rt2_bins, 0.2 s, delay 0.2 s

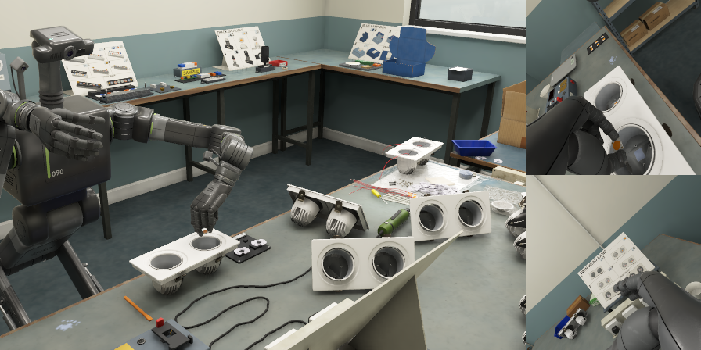R 530 -152 1241, 56 80 -21, 81 -58 -4, 96, tips 15 -12 123, 21 106 124, 4 106 125, -13 107 122, -28 104 102. L 509 148 886, 0 -1 -100, 4 100 -1, 5, tips 15 -33 124, 15 -62 125, 7 -44 72, -10 -40 63, -22 -39 57. Base. Camera 1499 -721 1572, -62 69 -37, 74 67 1

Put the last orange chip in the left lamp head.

0 128 128 128 128 128 128 0 128 128 128 128 128 128 128 128 128 128 128 128 128 128 128 128 128 115 128 128 128 250 128 128 128 128 128 128 128 128 128 128 128 128 128 128 128 128 128 128
